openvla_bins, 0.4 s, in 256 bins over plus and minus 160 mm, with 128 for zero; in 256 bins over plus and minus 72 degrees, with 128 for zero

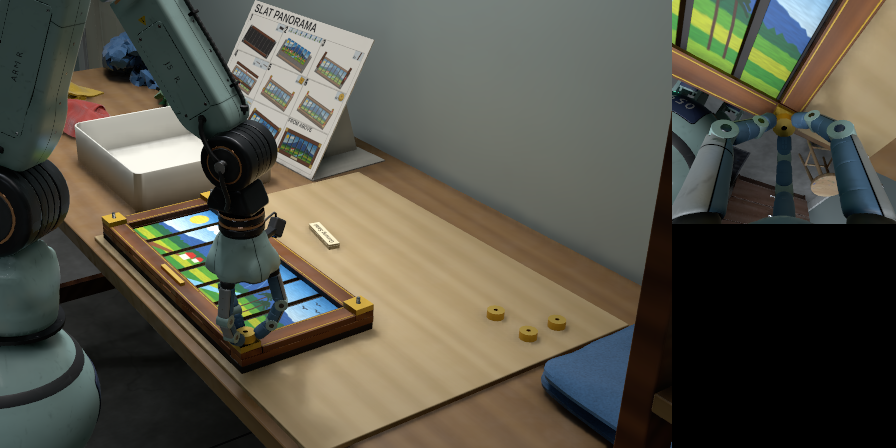R -122 141 1312, -1 90 43, 56 37 -74, 20, tips 0 -18 146, 16 9 146, -15 9 146. Base. Camera 1561, 2 -90 -43

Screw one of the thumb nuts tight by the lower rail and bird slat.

127 128 128 126 210 168 10 128 128 128 127 128 127 127 127 128 128 128 128
